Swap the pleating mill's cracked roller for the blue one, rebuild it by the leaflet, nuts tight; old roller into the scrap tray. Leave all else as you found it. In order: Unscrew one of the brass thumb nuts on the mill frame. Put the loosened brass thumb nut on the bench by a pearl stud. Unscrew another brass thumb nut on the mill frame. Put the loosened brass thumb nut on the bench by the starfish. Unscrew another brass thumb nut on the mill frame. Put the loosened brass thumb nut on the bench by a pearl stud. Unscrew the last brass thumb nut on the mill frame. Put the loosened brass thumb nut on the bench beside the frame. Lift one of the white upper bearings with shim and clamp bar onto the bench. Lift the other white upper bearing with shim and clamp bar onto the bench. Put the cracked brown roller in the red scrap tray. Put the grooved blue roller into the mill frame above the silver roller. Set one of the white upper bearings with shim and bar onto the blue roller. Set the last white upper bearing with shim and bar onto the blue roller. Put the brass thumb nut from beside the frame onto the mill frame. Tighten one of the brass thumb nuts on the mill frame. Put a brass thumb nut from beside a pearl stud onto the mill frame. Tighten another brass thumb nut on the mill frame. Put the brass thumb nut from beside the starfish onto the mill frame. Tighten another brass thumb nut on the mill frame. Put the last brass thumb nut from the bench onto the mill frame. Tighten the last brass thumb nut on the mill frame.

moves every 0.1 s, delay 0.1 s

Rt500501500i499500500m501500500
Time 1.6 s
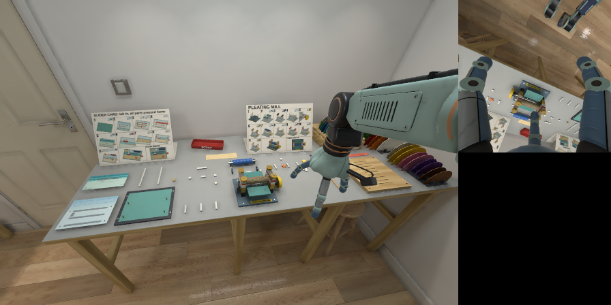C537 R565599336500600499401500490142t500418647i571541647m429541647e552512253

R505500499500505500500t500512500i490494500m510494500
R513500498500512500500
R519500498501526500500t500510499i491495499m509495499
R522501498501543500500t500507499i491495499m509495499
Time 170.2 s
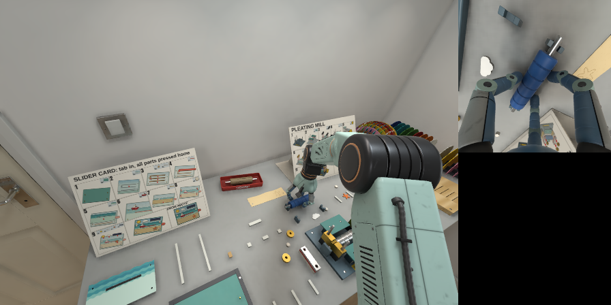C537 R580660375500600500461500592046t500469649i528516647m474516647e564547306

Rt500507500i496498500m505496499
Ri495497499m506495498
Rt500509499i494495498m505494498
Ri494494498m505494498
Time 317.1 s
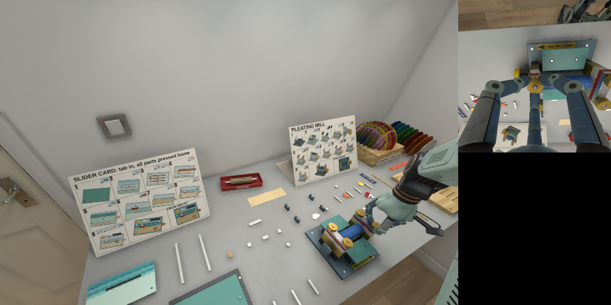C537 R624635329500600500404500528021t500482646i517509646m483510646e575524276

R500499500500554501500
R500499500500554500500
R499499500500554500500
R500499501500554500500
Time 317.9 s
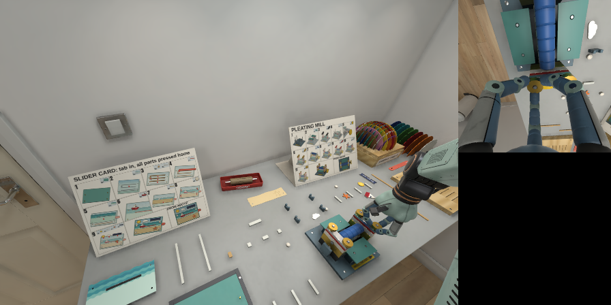C537 R624635329500600500533500594021t500482646i517509646m484509646e575524276

R500499501500553500500
R501499501501554500500
R501499501501555500500
R501499500500555500500
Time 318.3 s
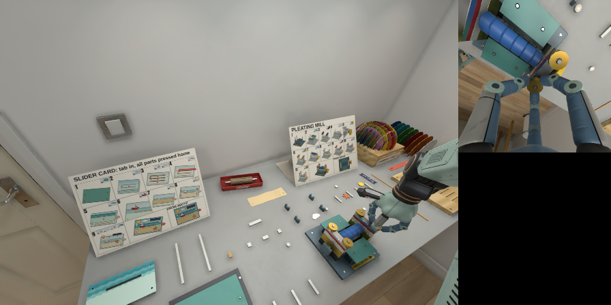C537 R624635329500600500591500541021t500482646i517509646m484509646e575524276

R501499500500555500500
R501499500500554500500
R501499500500554500500
R501499500500554499500
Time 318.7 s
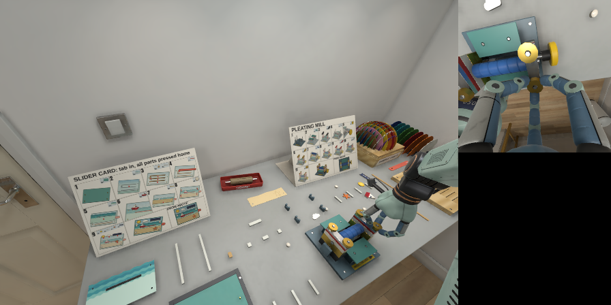C537 R624635329499600500592500462021t500482646i517509646m484509646e575524276

R501499500500555499500
R501498500501555500500
R501498500501555500500
R501499499500554500500
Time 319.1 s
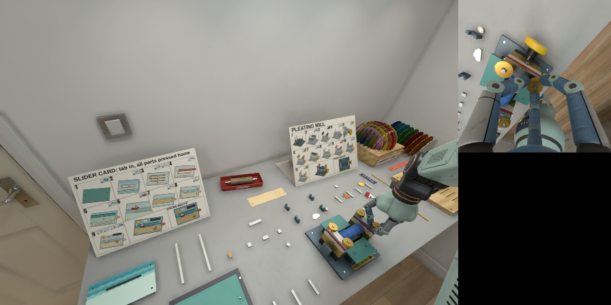C537 R624635329500600500535500406021t500482646i516509646m484509646e575524276

R501499499500550500500
R501498499500531500500
R500498499500512500500
hold
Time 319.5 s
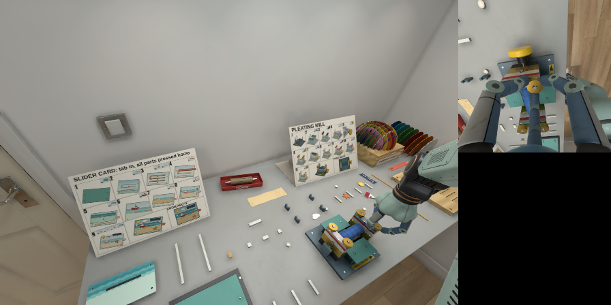C537 R624635329500600500470500405021t500482646i516509646m484509646e575524276

hold
R500499499500498500500t500512495i486492493m512492494
R500499499500497500500t500504498i495497498m504497498
R500499499499494500500t500499500i501500500m499501500
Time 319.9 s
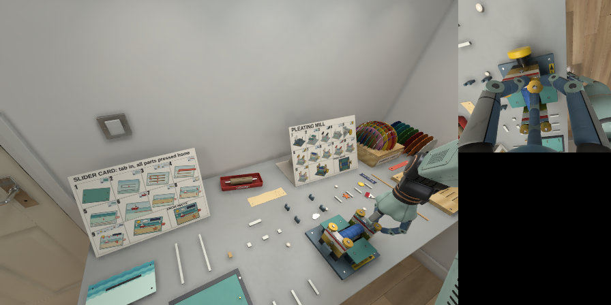C537 R624635329500600500468500405021t500482646i516509646m484509646e575524276

R500500500499489500500t500497500i503502500m498502500
R500500500500473500500t500496500i505503500m497503500
R500500500500456500500t500494500i506503500m496504500
R500500500500449500500i503502500m496503500
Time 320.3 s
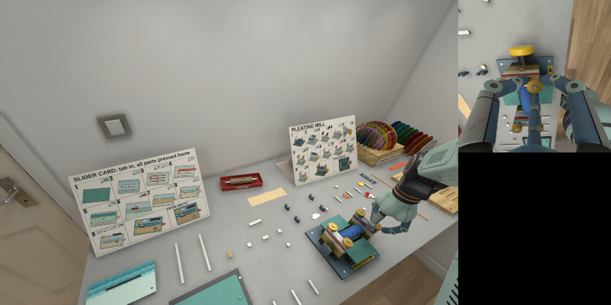C537 R624635329500600500490500401028t500479647i519511646m481511646e575524276

R500500500500448500500m498501500
R500500500500447500500
R500500500500448500500
R500500500500447500500
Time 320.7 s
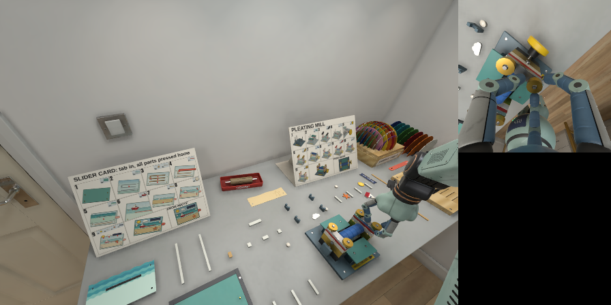C537 R624635329500600500562500422036t500474647i522513646m477513646e575524276

R500500500500447500500
R500500500500447500500
R500500500500447500500
R500500500500448500500
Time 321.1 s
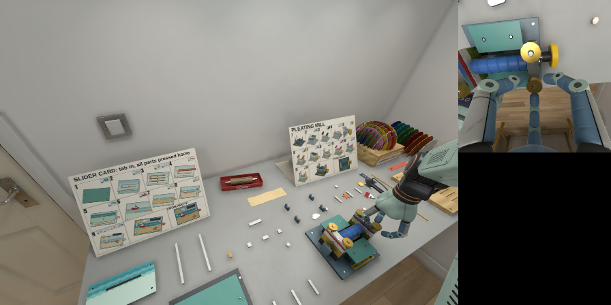C537 R624635329500600500599500489036t500474647i522513646m477513646e575524276

R500500500500448500500
R500500500500447499500
R500500500500448499500
R500500500499448500500
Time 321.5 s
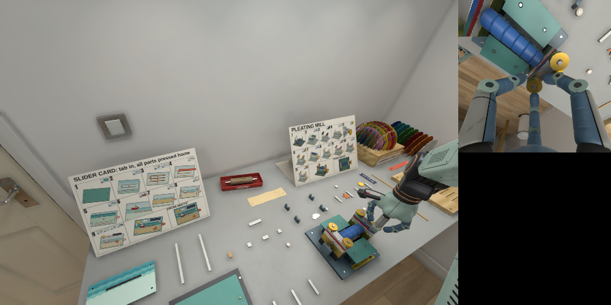C537 R624635329500600500577500563036t500474647i522513646m477513646e575524276

R500500500499448500500
R500500500500447500500
R500500500500447500500
R500500500500447500500
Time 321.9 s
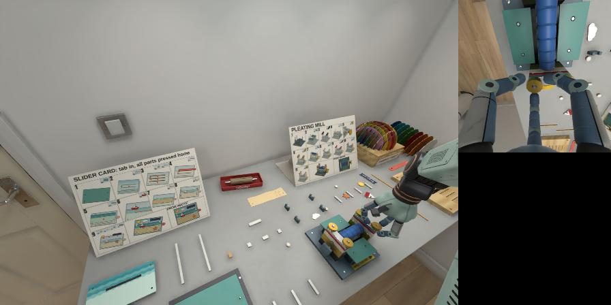C537 R624635329500600500510500599036t500474647i522513646m477513646e575524276

R500500500500447500500
R500500500500448499500
R500500500500447499500
R500500500499448500500
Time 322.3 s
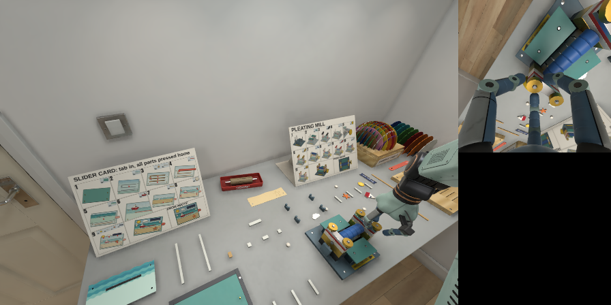C537 R624635329500600500436500577036t500474647i522513646m477513646e575524276

R500500500499448500500
R500500500500448500500
R500500500500447500500
R500500500500448500500
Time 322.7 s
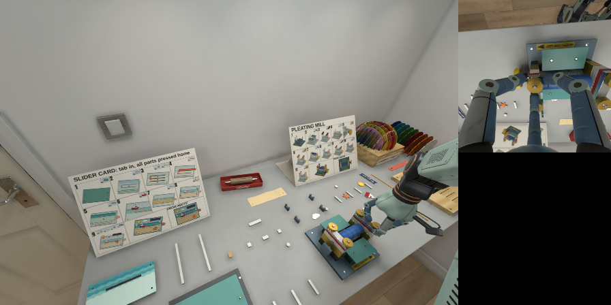C537 R624635329500600500400500509036t500474647i522513646m477513646e575524276

R500500500500450500500
R500500500500470500500
R500500500500489500500
hold
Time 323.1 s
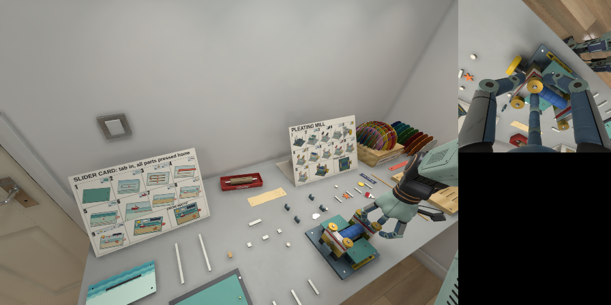C537 R624635329500600500416499446036t500474647i522513646m477513646e575524276

hold
Rt500506500i495498500m505497500
R500500500501501499500i492495500m509495500
Rt500506500i496498500m504498500
R500500499500502500500t500506500i496498500m505498500
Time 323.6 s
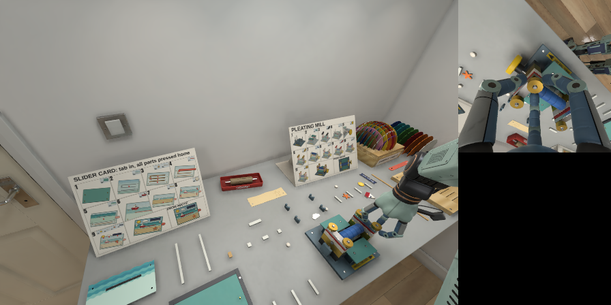C537 R624635329500600500416500445028t500478647i519511646m481511647e575524276

R500500500500505500500t500503499i497498498m504498498
R500500500500509500500t500507496i490494495m511494494
R500500500500519500500t500512493i484491491m517490490
R500500500500530500500i483492491
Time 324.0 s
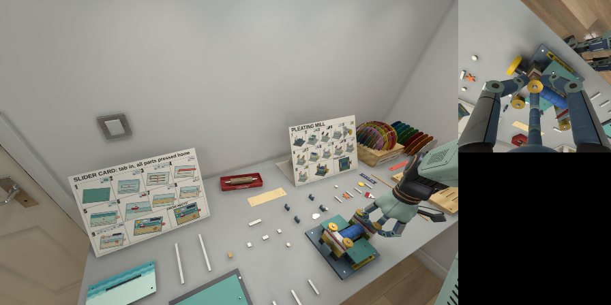C537 R624635329500600500412500452023t500481647i517509646m483510647e575524276

R500499500500541500500t500512494i483492491m516490491
R500499499500550501500
R500499499501553501500t500513494i481491490m517490490
R500499500500554500500
